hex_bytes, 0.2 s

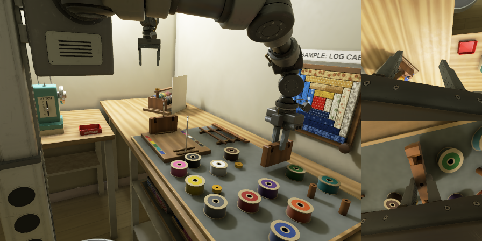R 351 303 709, 0 100 0, 50 0 -87, 19. L -158 81 1183, 0 100 0, -99 0 -15, 76. Base. Camera 1206, 1 31 95, 100 -4 0

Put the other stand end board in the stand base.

6E570B6677FE80867EFF98008008008008008004F2800800800
